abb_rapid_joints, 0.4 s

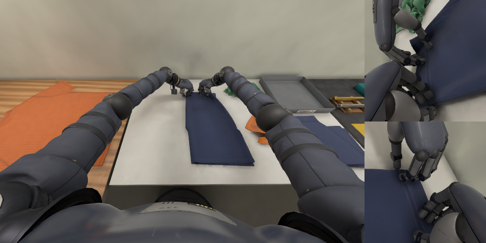R joints 70 9 -65 34 79 -52 -31, 732 -71 23, 0 0 -100, 69 72 0, 20, tips 15 29 124, 21 65 126, 4 64 125, -12 65 122, -28 67 109. L joints 70 8 -73 34 99 -48 -63, 725 37 18, 19 -4 -98, -35 93 -10, 11, tips 15 -33 124, 21 -59 125, 4 -60 125, -13 -61 122, -28 -62 109. Torso joints 661. Base. Head 6 54. Camera 120 7 563, 58 6 -81, 10 -100 0
T_ROB_R: MoveAbsJ [69.6,8.7,-65.2,34.1,79.4,-51.6,-31.3], vmax, fine, tool0;
T_ROB_R: g_MoveTo 20.2;
T_ROB_R: Set_thumb [14.7,29.3,124.2];
T_ROB_R: Set_index [20.5,64.8,125.7];
T_ROB_R: Set_middle [4.1,64.2,125.2];
T_ROB_R: Set_ring [-12.1,64.5,121.5];
T_ROB_R: Set_little [-28.0,67.1,109.4];
T_ROB_L: MoveAbsJ [70.0,8.4,-72.6,33.7,99.4,-47.9,-63.1], vmax, fine, tool0;
T_ROB_L: g_MoveTo 11.2;
T_ROB_L: Set_thumb [15.0,-33.4,124.3];
T_ROB_L: Set_index [20.7,-59.0,125.2];
T_ROB_L: Set_middle [4.4,-60.2,125.3];
T_ROB_L: Set_ring [-12.6,-61.0,121.6];
T_ROB_L: Set_little [-28.0,-62.5,108.7];
Set_torso [661.4];
Set_base [0.0,0.0,0.0];
Set_head [5.7,54.3];

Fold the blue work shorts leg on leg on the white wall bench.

T_ROB_R: MoveAbsJ [69.6,8.4,-64.3,31.6,80.3,-51.8,-34.0], vmax, fine, tool0;
T_ROB_R: g_MoveTo 20.1;
T_ROB_R: Set_thumb [14.7,29.1,124.2];
T_ROB_R: Set_index [21.5,63.7,125.6];
T_ROB_R: Set_middle [4.1,63.6,124.5];
T_ROB_R: Set_ring [-12.2,64.5,121.6];
T_ROB_R: Set_little [-27.9,67.5,109.4];
T_ROB_L: MoveAbsJ [69.7,7.0,-72.2,30.6,99.8,-48.2,-65.0], vmax, fine, tool0;
T_ROB_L: g_MoveTo 14.8;
T_ROB_L: Set_thumb [15.1,-33.8,124.8];
T_ROB_L: Set_index [21.6,-64.8,127.0];
T_ROB_L: Set_middle [3.4,-61.3,125.4];
T_ROB_L: Set_ring [-12.3,-61.2,121.6];
T_ROB_L: Set_little [-27.9,-62.6,108.6];
